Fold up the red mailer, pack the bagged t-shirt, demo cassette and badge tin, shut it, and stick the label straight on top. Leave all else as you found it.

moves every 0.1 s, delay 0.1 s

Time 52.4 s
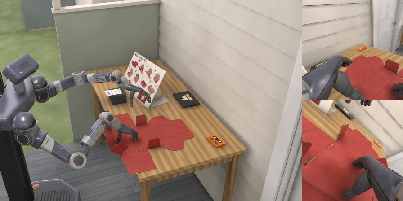C532 R463826654502600500594498535090t515494625i521599625m504600625r488600622l472598605e401807582 L484787698523586454403520489096t515512623i521394624m504394625r487393622l472396603e379770752

L494504514486481515500
Rt504501500m500499500 L494507513486481515500e498494501
L494510513486481515500e499494501
L495513512486481515500
Rt504502500 L495516511485481515500
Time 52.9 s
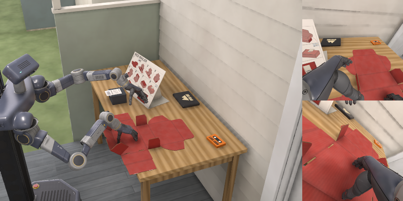C532 R463826654502600500594498535090t515494624i521599625m504599625r488600622l472598605e401807582 L481790705519577439413484453096t515512623i521394624m504394625r487393622l472396603e377767754

L495518510485481515500
Rm500499501 L495519510486481515500
L495521510486481515500
L495523509486481515500
L496523508486482514500e504506497
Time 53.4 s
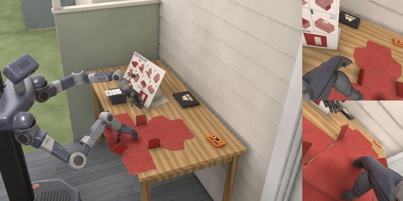C532 R463826654502600500594498535090t515494624i521599625m504600625r488600622l472598605e400807582 L479801711524564427445447436096t515512623i521394624m504394625r487393622l472396603e377770754

R498504501501500499500 L497524507487483514500
R497504500502500496500t504503501 L498519503491487510500
R495503499504501491500 L501510495496494504500
R494503499506501487500 L502504491
R494504499506500485500 L503503489
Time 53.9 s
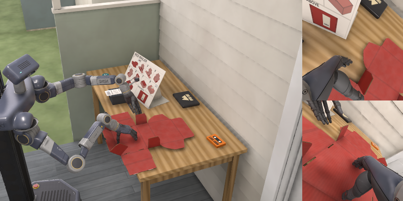C532 R463826654509600503593491535090t515494624i521599625m504599626r488600622l472598605e399810580 L479810712530555422470428437096t515512623i521394624m504394625r487393622l472396603e379774752

R495505499506500485500 L504503488
R496506500506500485500t504503501 L504504489
R496507500505500487500m500500499 L506504483
R497508501504500490500e481516494 L510503473
R499508501503501494500t504504501 L512502467
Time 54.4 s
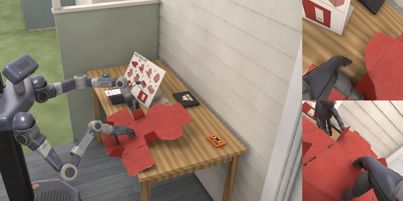C532 R461824653536592513586462533090t515494624i521599625m504599625r488600622l472598605e388820575 L481812703530556422470428437096t515512623i521394624m504394625r487393622l472396603e382775748

R500509501502500497500 L511500468e515495481
Rm500500501 L510500471t501500500e515493481
Rt505504502 L509500471
L508500473500500499500
L507499477501501497500
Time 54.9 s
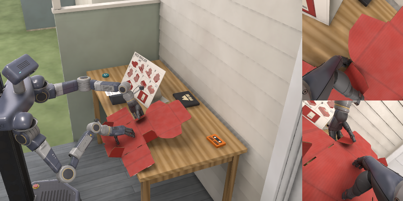C532 R461824653539591515585459532090t515494625i521599625m504599625r488600622l472598605e386822574 L487812686530556422470428437096t515512623i521394624m504394625r487393622l472396603e390773738

R501509502500501500500 L503498485503501492500
R502509502500501501500t501504501i500497501m500499501 L497497492504502487500
R502509503500500502500t500511502i500494501m501497500 L494496496505504484500
R502509503500500502500t500518503i500491502m501496501 L493495496506504483500e487501519
R502510502499500503500 L492496497506505484500e488500517
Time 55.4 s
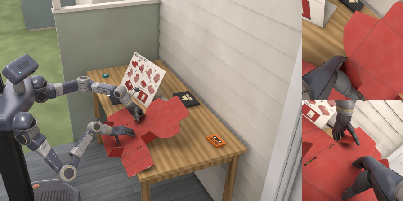C532 R461824653537592514586461532088t514493625i521595626m503598625r488600622l472598605e387821574 L487811682539554425454441434096t516512623i521392623m504394625r487393622l472396603e388774740

R502510502498500505500t501515503i500496501 L491499498506507487500t499499500i500503501
R503512502497500507500t501512502m501497501 L491503499506507489500
R503512502497499509500t501512501i500496500 L492504499506508489500i500504502
R503513502497499510500 L491505500506508490500
R503513502497500509500 L491505500507508490500t499499500i501506502
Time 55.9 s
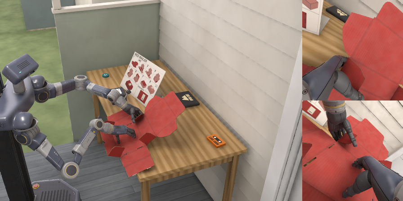C532 R462824654528595511589470533083t514497625i521594626m502597625r488600622l472598605e391817576 L483812683542552426434461436096t515512622i521391623m504394625r487393622l472396603e382777748

R502513501496500509500t501510502i500498501m502498501 L491506501508509490500t499498500i501506502
R502513501496500510500t501507501i500500501m502499501 L491508503509510490500t499496500e489504510
R502513501497499509500t501504501i500501500m501500501 L491509504510509491500t499496501e490502509
R501513501497499509500m501499500 L491510505510509491500t499495501e489504509
R500513501497500508500t501507501i500500499 L490510505511509490500e489507508
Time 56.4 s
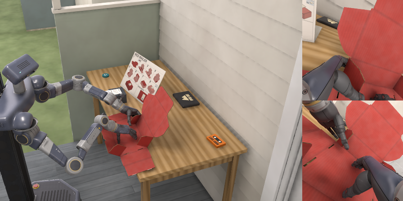C532 R463825654514599505593485535083t515497625i521594627m503598625r488600622l472598605e396812579 L479816685539556427419482444096t517512622i521397625m504394625r487393622l472396603e376780754

R500513501497500506500t501506501 L489508505512508488500t497494502i501500500e487511508
R499512501498500505500t501505501 L488506503513507487500i501499500
R499512500499500503500t501503500i500501500 L487505500513506487500t494495501i501498499
R498511500499499502500t501501500i500502500m501500501 L486504500513506486500t494496500i501498499
R498511500499499502500t501500500i500503500 L485503499513506485500
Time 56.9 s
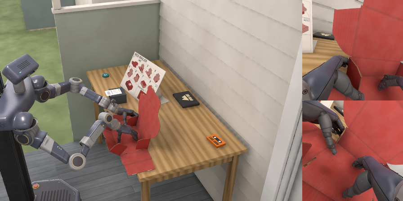C532 R463826654504600502594496535084t514497625i521594626m503598625r488600622l472598605e400808582 L473820687542563435412513455096t515509623i521394624m504394625r487393622l472396603e369786758

R498511500499500502500 L488501498510504488500
R498511500t501500500 Lt500501500
Ri500501500m500502501 L498498496501501498500t502504500
Lt503504500i502503501
Rt502500500 L499498497
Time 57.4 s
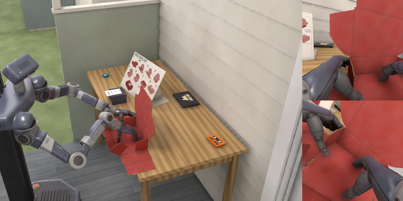C532 R463826654503600500594497535087t513495625i521598626m504596625r488600622l472598605e400807582 L469822687548564440412529461096t513510623i520393623m504394625r487393622l472396603e362796758

Li502503501
Lt500501500i502504501
Li503505502
Li503506502
Ri500501499 Li503508502
Li502509502
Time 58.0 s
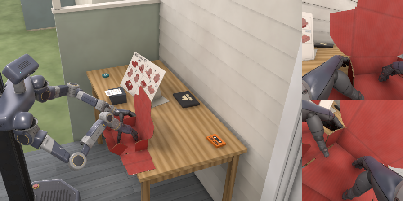C532 R463826654503600500594497535087t513495624i521598626m504596625r488600622l472598605e400807582 L469821687548564440413529461096t515513623i521396624m504394625r487393622l472396603e362796758

Li502508502
Li502507502
Li502507502
Li501507502
Li501507502
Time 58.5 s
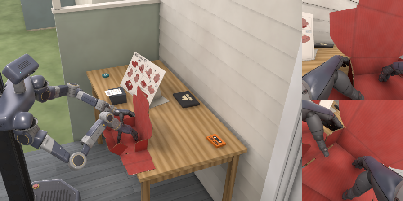C532 R463826654503600500594497535088t513495624i521599625m504596625r488600622l472598605e401807582 L469821688548564440413529461096t515513623i521402626m504394625r487393622l472396603e362796759

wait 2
Li501506501
Lt501499501i501505501
Lt501498501
Li501504501
hold
L499500495t500496501
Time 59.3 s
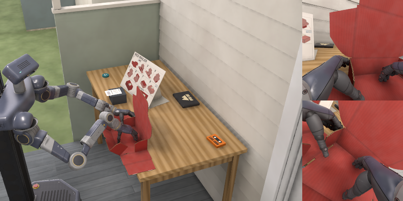C532 R463826654502600500594498535088t513495624i521599625m504596625r488600622l472598605e401807582 L469821688548564440413529461096t515514622i521402626m504394625r487393622l472396603e362796759

L499504495t500496501
L500508495500502500500t500496501i502505501
L500511495
L500512495
L500511495501502501500t497499500i500504501
